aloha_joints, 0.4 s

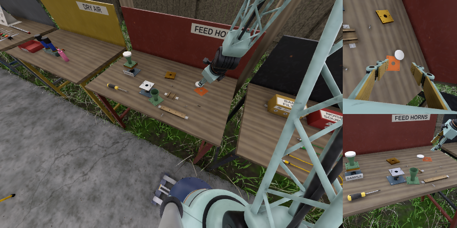R joints -24 31 128 6 -14 -48, 742 313 158, 54 21 -82, 79 -46 40, 86. Torso joints 143. Camera 42 241 710, 49 25 -84, 45 -89 0
[-0.427, 0.538, 2.236, 0.112, -0.250, -0.836, 0.49, 0.143]

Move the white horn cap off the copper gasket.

[-0.477, 0.636, 2.176, 0.338, -0.330, -0.402, 0.49, 0.143]
